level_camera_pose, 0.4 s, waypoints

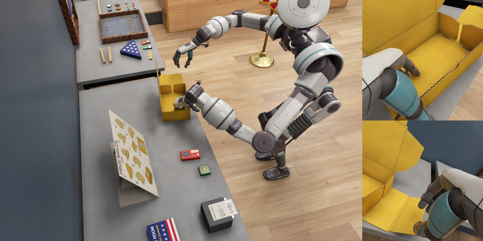R -15 1176 1639, -18 97 -19, -97 -21 -14, 31, tips 21 32 154, 30 84 155, 6 84 154. L 4 1270 1296, 26 93 24, 95 -19 -25, 88, tips 21 18 149, 22 -126 154, 9 -55 93. Base. Camera 1303, -1 72 69, 100 2 0
R496794660482597481403479486031t500500500i500500500m500500500 L501817574526593524595481475088t500500500i500500500m500500500 B500500500

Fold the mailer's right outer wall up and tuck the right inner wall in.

R494800670507598483401505489031 L501821574532592523593474475074t499501500i500512502
